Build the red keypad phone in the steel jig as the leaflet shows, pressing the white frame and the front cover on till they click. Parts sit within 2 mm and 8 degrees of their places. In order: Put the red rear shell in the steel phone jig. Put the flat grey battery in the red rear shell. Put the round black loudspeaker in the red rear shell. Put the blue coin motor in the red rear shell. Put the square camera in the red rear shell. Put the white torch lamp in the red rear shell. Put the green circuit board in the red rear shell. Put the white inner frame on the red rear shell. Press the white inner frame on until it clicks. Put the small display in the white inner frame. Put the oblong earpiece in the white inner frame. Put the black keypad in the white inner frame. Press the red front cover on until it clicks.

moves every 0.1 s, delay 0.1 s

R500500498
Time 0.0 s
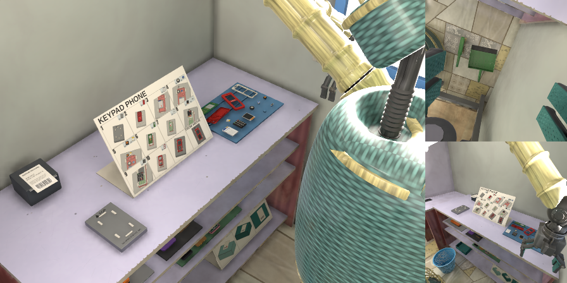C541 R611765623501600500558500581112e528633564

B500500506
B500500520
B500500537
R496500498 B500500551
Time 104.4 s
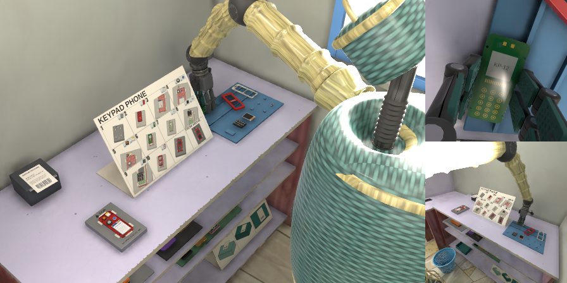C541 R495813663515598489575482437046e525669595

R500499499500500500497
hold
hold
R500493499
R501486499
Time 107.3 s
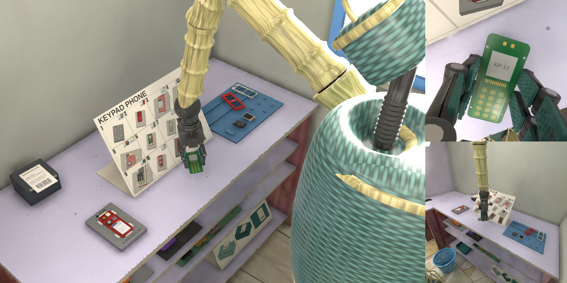C541 R481803569507600502597492523046e503629550

R465500459499488502500
R464499459499488502500e487502478
R464499459499487502500
R465499459499488501500
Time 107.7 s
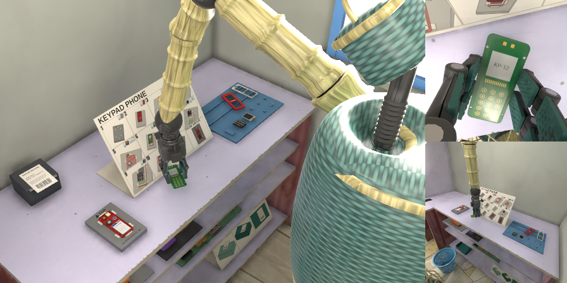C541 R466803551505600502591495540046e496630538

R464499459499488501500
R464499459499488502500
R464499460498488502500
R463499461498488501500
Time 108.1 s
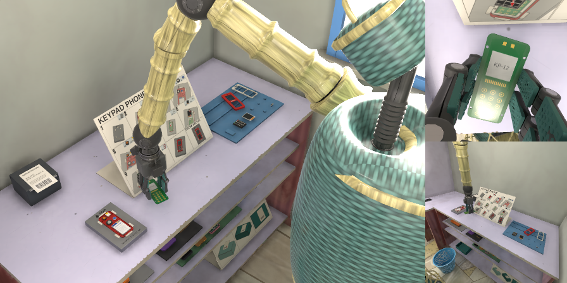C541 R450803533503600501583497556046e490632527

R463499461499488501500
R463500462499488502500
R467500466499489502500
R472499473499491501500
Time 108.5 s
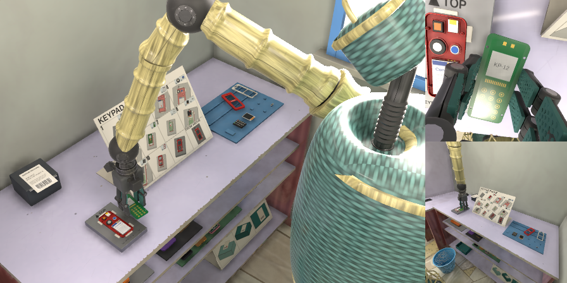C541 R434803518502600500571499570046e485636519

R477499479499493501500e495508496
R482501484499495501500
R487506488499496501500
R492511492
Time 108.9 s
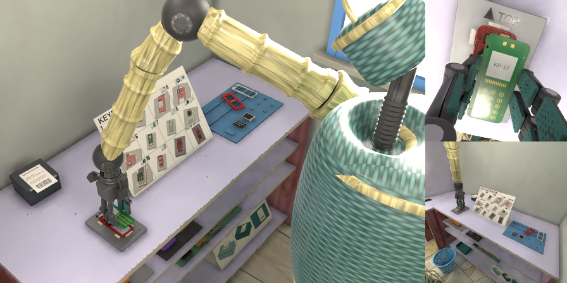C541 R426804510501600499565500576046e482640517

R496511496500499500500
R499507499
R500503500
hold
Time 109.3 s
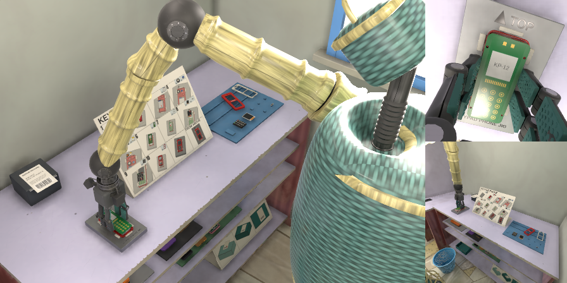C541 R425808509501600499564500577046e481643516

hold
R500501500
R500502500
R501503500
R500503500
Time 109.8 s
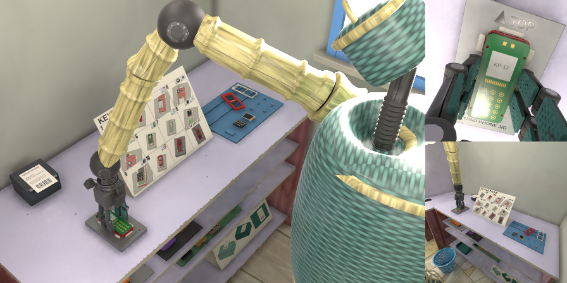C541 R425808509501600499564500577046e480644516

hold
hold
hold
R501499499500500500510
R500499499500500500506
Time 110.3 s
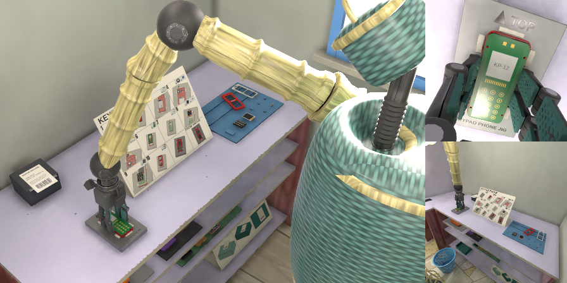C541 R425809509501600499564500577046e480644516

R500500500
hold
hold
hold
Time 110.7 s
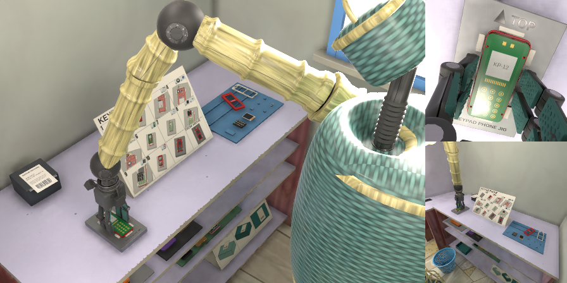C541 R425809509501600499564500577053e480644516

R500493499
R501487501500500500505
R507483508
R516485517
